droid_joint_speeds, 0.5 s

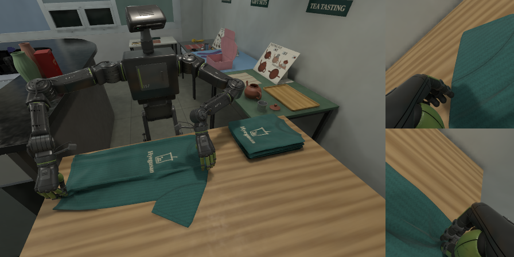R joints 91 71 -112 85 78 -34 23, 533 -455 840, -2 0 -100, 100 -1 -2, 0, tips 15 39 124, 22 51 126, 5 49 125, -12 47 122, -28 49 110. L joints 71 41 -84 103 41 -71 68, 537 149 847, -2 1 -100, -100 0 2, 60, tips 13 -9 123, 23 -85 127, 3 -84 126, -13 -83 122, -28 -86 109. Torso joints 392. Base. Camera 1055 -17 1488, -76 18 -63, 26 97 -3

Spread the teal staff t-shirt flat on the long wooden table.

[-0.07, -0.06, -0.01, -0.07, -0.03, 0.09, 0.04, 1.00, 0.000, 0.000, 0.000, 0.000, 0.000, 0.000, 0.000, 0.000, 0.000, 0.000, 0.000, 0.000, 0.000, 0.000, 0.000, -0.04, -0.04, -0.01, -0.08, -0.07, 0.06, 0.01, 0.40, 0.002, -0.003, 0.002, -0.001, 0.003, -0.002, 0.000, 0.000, 0.000, 0.000, 0.000, 0.000, 0.000, 0.000, 0.000, 0.000, 0.000, 0.000, 0.000]
